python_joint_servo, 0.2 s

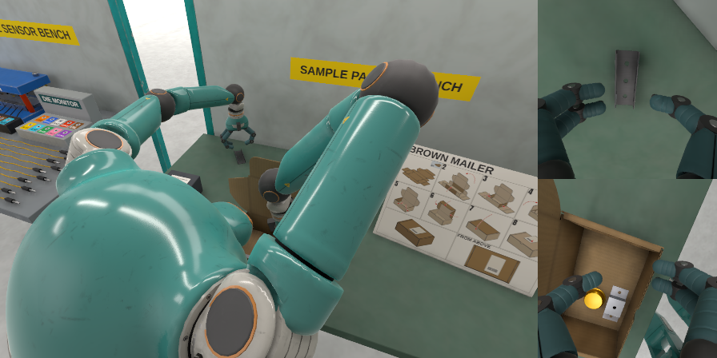R joints 133 28 -121 129 -90 50 71, 312 -69 119, 18 -18 -97, -69 -72 0, 57, tips 0 -38 135, 12 36 136, -12 36 136. L joints 74 61 -70 50 -90 76 -26, 573 475 59, 3 4 -100, 87 -49 0, 48, tips 0 33 129, 12 -32 131, -12 -32 131. Torso joints 474. Base. Camera -55 -341 752, 53 54 -65, 71 -71 -1
right.servo_j([2.326, 0.492, -2.120, 2.248, -1.576, 0.873, 1.245])
right.gripper.move(0.057)
right.move_thumb(0.000, -0.038, 0.135)
right.move_index(0.012, 0.036, 0.136)
right.move_middle(-0.012, 0.036, 0.136)
left.servo_j([1.286, 1.067, -1.227, 0.866, -1.576, 1.322, -0.447])
left.gripper.move(0.048)
left.move_thumb(0.000, 0.033, 0.129)
left.move_index(0.012, -0.032, 0.131)
left.move_middle(-0.012, -0.032, 0.131)
torso.move(0.474)
base.move(0.000, 0.000, 0.000)

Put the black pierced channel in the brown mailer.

right.servo_j([2.326, 0.492, -2.120, 2.246, -1.575, 0.874, 1.244])
right.gripper.move(0.056)
right.move_thumb(0.000, -0.037, 0.134)
left.servo_j([1.259, 1.037, -1.230, 0.824, -1.580, 1.286, -0.467])
left.gripper.move(0.049)
left.move_thumb(0.000, 0.033, 0.130)
